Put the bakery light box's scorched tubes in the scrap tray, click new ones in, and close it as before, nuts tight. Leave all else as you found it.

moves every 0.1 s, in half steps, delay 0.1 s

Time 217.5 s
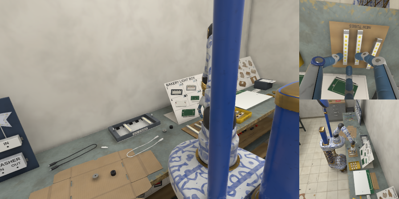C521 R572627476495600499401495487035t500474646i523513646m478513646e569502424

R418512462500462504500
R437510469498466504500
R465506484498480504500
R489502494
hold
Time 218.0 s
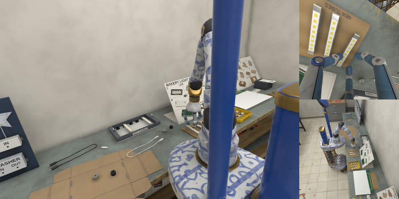C521 R553630467492600496410492457035t500474646i523513646m478513646e564500423

R500500500500500500500
hold
hold
hold
R501516503
R501532503
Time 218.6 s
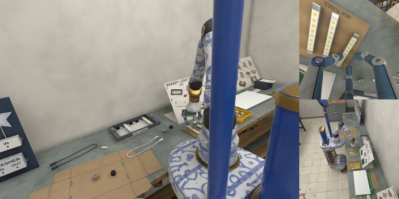C521 R553630467492600496410491456035t500474646i523513646m478513646e565500423

R501536503
R502534501
R502528501
R499520502
R500510500
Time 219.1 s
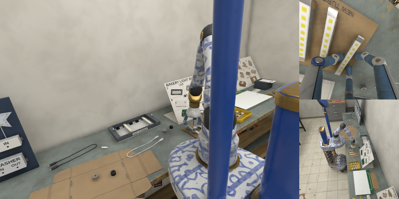C521 R553639467492600496410491456035t500474646i523513646m478513646e566505430

hold
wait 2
Rt500502500i498499500m502499500
Rt500504500i496498500m504498500
Rt500504500
Rt500504500i496498500m504498500
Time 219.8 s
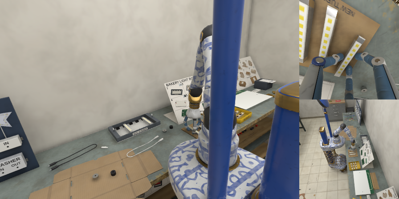C521 R553640467492600496410491456033t500475646i522512646m479512646e565506431

Rt500504500i496498500m504498500
Rt500504500i496498500m504498500
Rt500499500i496498500m504497500
Rt500499500i501500500m504497500
Ri501500500m505497500
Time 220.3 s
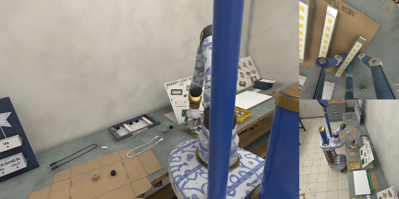C521 R553640467492600496410491456022t500480647i516510647m484510647e565506431

Rt500503499i498498499m502498499
Rt500507497i493495497m505496496
Ri492495496m505496496
R498496499t500507498i494496498
R493478501i498497499
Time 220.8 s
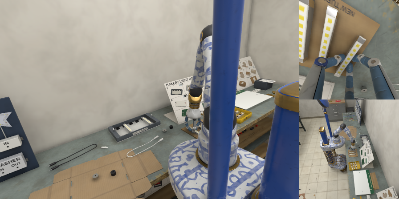C521 R553640467492600496410491456016t500480646i512508645m489508645e565506431

R483460502t500506498i497497499m503496498e482476475
R460454504i497496498
R430458509500498500500
R405466513
R388470516499498502500
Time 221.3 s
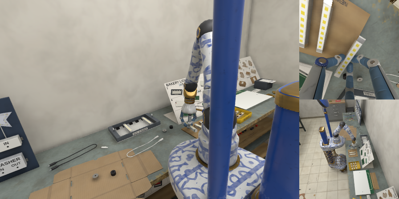C521 R544631468492600497411492456015t500480647i511508645m490508645e559501425

R378476517499496502500
R376480516
R375484518
R374486517499498502500
R374490517
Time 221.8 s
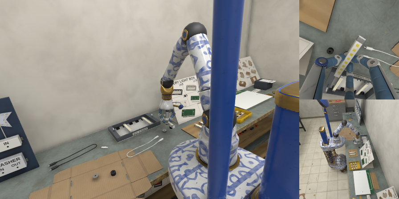C521 R511624473493600496412492454015t500480647i511508645m490508645e545503427

R375492518502498501500
R375494518502498501500
R374496517501498503500
R375500518501498503500
R375504518502498501500
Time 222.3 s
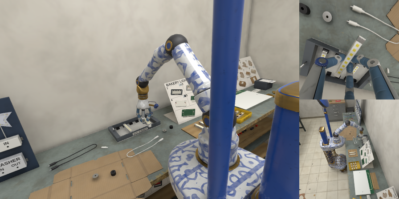C521 R477623478493600495413491452015t500480647i511508645m490508645e527513433

R378510517502498501500
R382516517501498503500
R401524516501498503500
R426532513
R454538510504498502500
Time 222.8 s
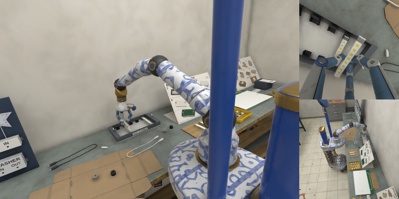C521 R445626482493600494414492450015t500480647i511508645m490508645e507533437

R478538507
R494524503
hold
hold
hold
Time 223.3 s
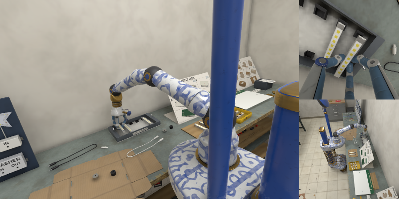C521 R438634483493600496414492450015t500480647i511508645m490508645e502543438

hold
R500508500504498493500
R499516497507498486500
R497518494508498484500
R497516496507498486500
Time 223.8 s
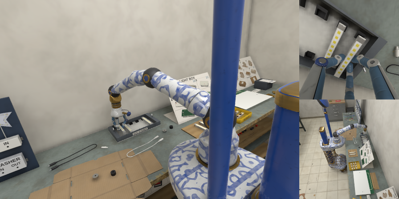C521 R438635483496600497414496449015t500480647i511508645m490508645e500545436

R498514499
R500514500500500500500
R503512499497500505500
R503508499497500505500
R502504501498500504500
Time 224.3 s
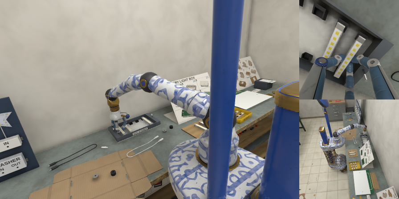C521 R438639483503600500415502448015t500480647i511508645m490508645e497548436

hold
hold
R500502500t500511495i492492495m510492494
R500504500t500519490i483487488m518487487
R500508500t500523487i479485483m522484482
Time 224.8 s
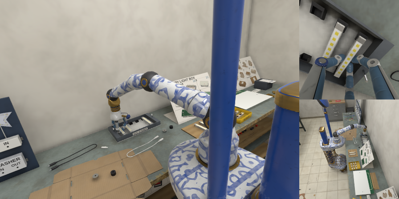C521 R438640483501600500415501448014t500480647i510508645m490508645e498548436

R500510500t500523487i482485485m517484485
R500514500t500523488i483484486
R500518500m517483486
R500522500i484483486m516483486
R500524500i481485484m519485484
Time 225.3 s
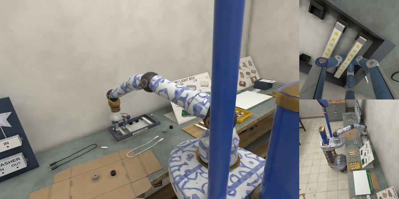C521 R438641483501600500415501448009t500482646i506508643m495508643e498549436

hold
R500524500
hold
hold
R500514500
R500506500
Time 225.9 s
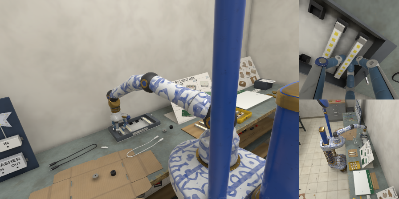C521 R438641483501600500415501448008t500482645i506508642m495508642e497549436

R500500500
R500494500
R500494500m518484485
R500494500
hold
hold
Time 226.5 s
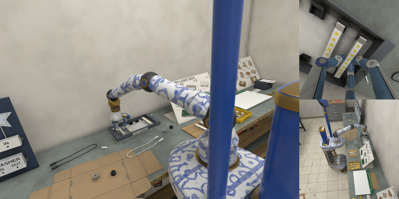C521 R438640483501600500415501448009t500482646i506508643m495508643e498549436

Rt500512495i490492493m510492493
Rt500500499i499500500m501500500
Rt500499500i501500500m499500500
Rt500499499i501500499m499500499
Rt500499499i501500499m498500499
R500496500t500498500i502501500m498501500
R501478498t500493500i510504501m488504501
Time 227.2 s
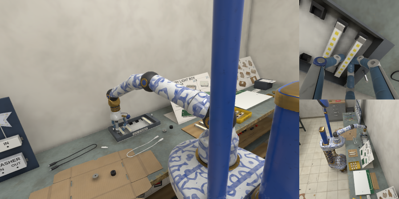C521 R438640483501600500415501448014t500479646i508510644m493510643e498548436

R505458498t500494501i513504503m486504503
R516446499t500497500i510502502m489502502
R530442500t500501501i506501502m494501502
R558446497
R586452495498498499500
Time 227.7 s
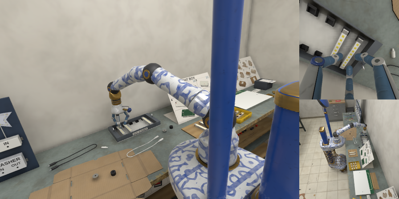C521 R443627483501600500415500448034t500474647i521513646m479513646e502539435

R607464495i501500500
R619478492m499500500
R625488491
R627496490500498500500
R627502490
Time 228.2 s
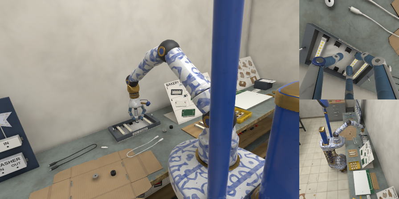C521 R473620481500600500415500447035t500474647i522513647m478513646e521516432

R627504490
R625508489
R625510489e552472482
R626512487499498497500
R625514486
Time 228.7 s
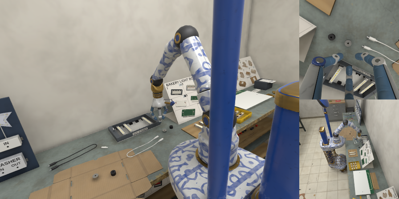C521 R508622478499600500416500446035t500474647i522513647m478513646e538504427

R623514485498498499500
R624514484
R624516484
R623516485
R618516485
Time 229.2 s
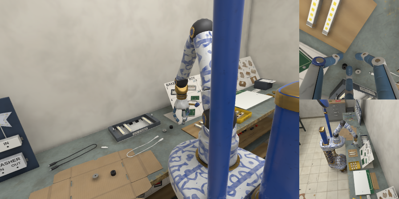C521 R542626474499600500416499445035t500474647i522513647m478513646e554500424

R610516483499498497500
R595514487
R576512488
R542506493
R513502498
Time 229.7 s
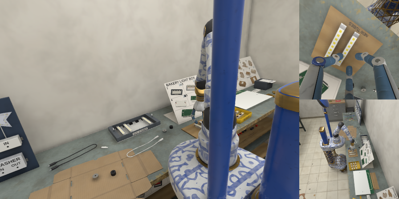C521 R568630470499600500417499445035t500474647i522513647m478513646e566500423

R500500500
R500500500500500500500
R500498500
hold
hold
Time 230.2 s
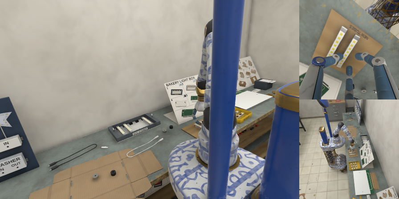C521 R568630470500600500417499444035t500474647i522513647m478513646e567500423

hold
R499516502
R499532506
R499536506501500498500
R499532502
R501526498
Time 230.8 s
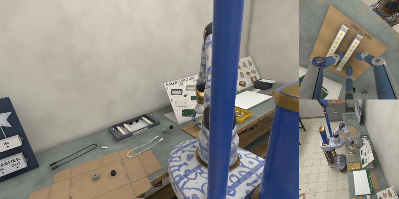C521 R568636471500600500417500444035t500474647i522513647m478513646e567503427

R501520498
R500510500
hold
hold
Rt500504500i498498500m502499500
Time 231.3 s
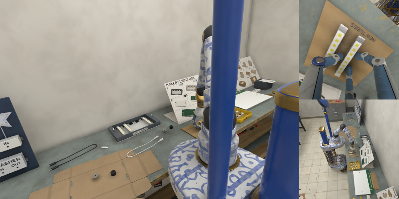C521 R568640471500600500417500445035t500474647i522513647m478513646e568506430

Rt500506500i496497500m504498500
Rt500506500m504498500
Rt500506500i496498500m504497500
Rt500506500i496498500m504497500
Rt500501499i498499500m504497500
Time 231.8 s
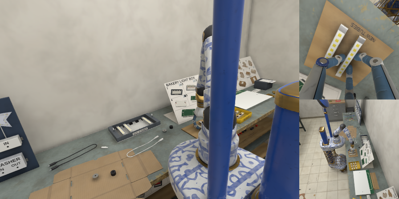C521 R568640471500600500417500445025t500481647i518511647m482511647e568506430

Ri501500500m505497500
Rm505496500
Rm506496499
Rm506495499
Rt500502499i498498499m503497498
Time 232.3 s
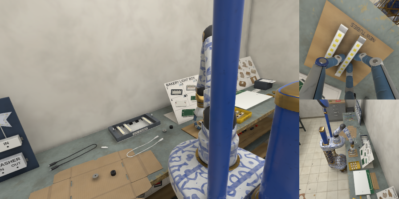C521 R568640471500600500417500444022t500480647i518511647m486509648e568506430

Rt500506497i493496497m506495496
R497496501t500508497i492495497m507495496
R492478503i495497497m506495496
R481458506500502500500t500506498i498497499m505494497
R453454512i498497499
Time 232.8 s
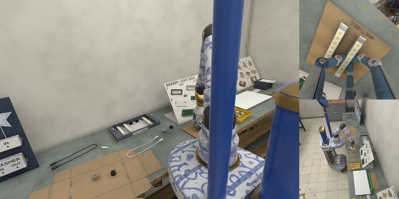C521 R567637471501600500417501445016t500481647i513509645m490509646e567504429

R422460520
R396468527i497497498m504495497
R380472530499502502500
R371476532
R369482531
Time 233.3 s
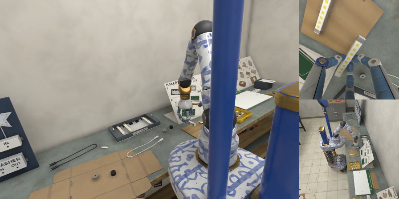C521 R541627477500600500416500446015t500480647i513509645m491508646e556501426

R369486531502502501500
R369488531
R369490531
R369492531501502503500e432536523
R369496531
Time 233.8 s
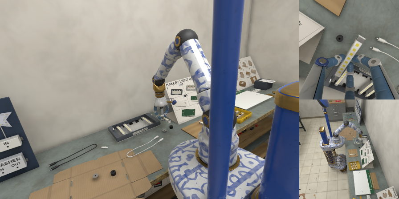C521 R505624486501600500415501447015t500480647i513508644m491508646e539507431

R370500529
R372506530502502501500
R377512528
R392522525501502503500
R415530521
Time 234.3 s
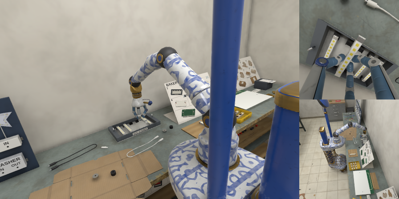C521 R473625493501600500414501448015t500480647i512508644m491508646e519523438

R445538514
R473540508
R493524505
R501508503
hold
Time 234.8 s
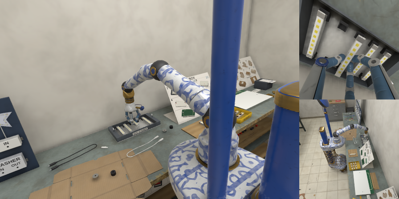C521 R459634496500600500414500449015t500480647i512508644m491508646e510537442

Rt500507497i499498499m503494497
hold
hold
R498506499503502495500
R496512498507502490500
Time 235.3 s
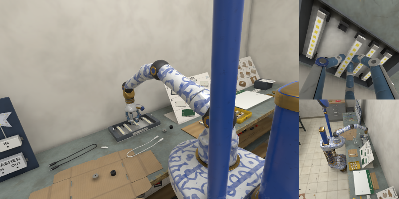C521 R460634496500600500414500449015t500481647i513509644m491508645e511537442

R496516498507502490500
R497514496506502492500
R498512499
R498512499
R500510500
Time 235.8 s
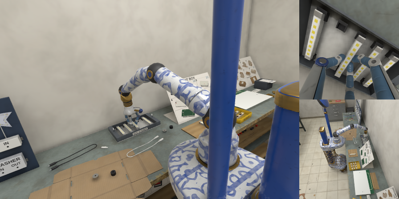C521 R459638496507600505414509451015t500481647i513509644m491508645e506540439

R500510500
hold
hold
hold
Rt500509496i496496498m505492496
Rt500516492i488491493m514487490
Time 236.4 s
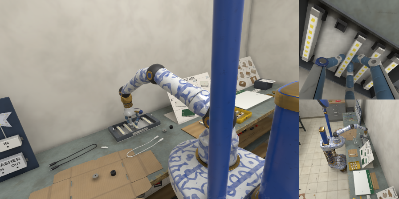C521 R459640496507600505414509451015t500481647i513508644m491508645e506541440

R501504498t500524487i479486486m522482482
R501508498t500524486m522482481
R500512500t500525486i485486488m518482484
R500516500t500524487i483486486m517482485
R500520500
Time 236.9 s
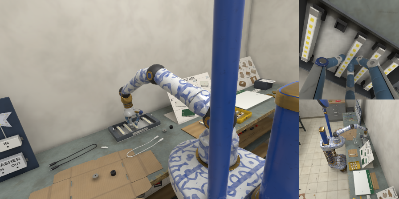C521 R459640496507600506414509451009t500482646i507508642m496508643e506541440

R500522500
R501522498m519484483
hold
hold
R501516498
R501510498
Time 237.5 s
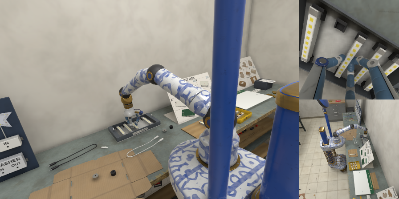C521 R459640496507600506413509451009t500482646i506508642m496508643e505541440

R501506498
R501500498m519483483
R501496498
R501492498
hold
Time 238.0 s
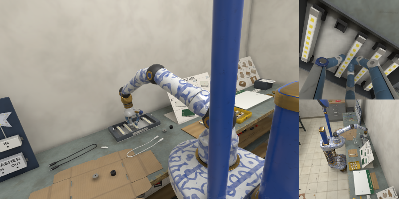C521 R459640496507600505414509451009t500482646i506508642m496508643e506541440

R500492500
hold
Ri483486486
Rt500518491i487489490m515487488
Rt500506497i495496497m505495496
Rt500499500i501500500m499500500
Rt500499500i501501500m499501500
Rt500499500i501501500m499501500
R501500498t500499499i502501499m499501499
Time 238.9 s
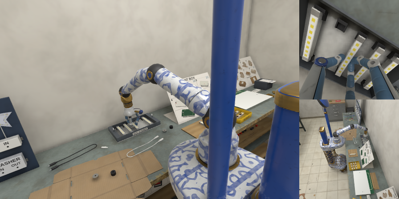C521 R459639496507600505414509451013t500480647i508509643m494510644e506541440

R501496498t500495499i506502500m493502500
R501478498t500493500i509503503m488503502
R504460497t500495500i510502503m487503502
R518450496t500500501i508501503m491502502
R537448494m495501501
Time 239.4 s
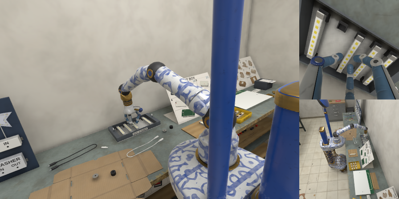C521 R459634496507600505414509451029t500473646i517512645m484512645e507537439

R566452490497500501500i503501501m497500501
R592458483
R611468482497498501500
R621478480497498501500
R626486480497500501500
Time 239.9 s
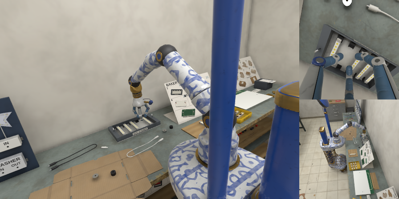C521 R479623492506600505414507450034t500475647i522513646m478513647e520518435

R627492481497500501500
R626500480
R626504480497500501500
R626506480
R627510478496500500500
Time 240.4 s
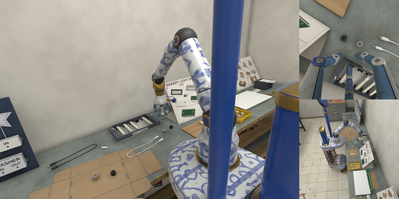C521 R513621487503600504414505450034t500475647i522513647m478513647e540505429

R625512477
R624514479497498501500
R624516479
R624518479497500501500
R618520481
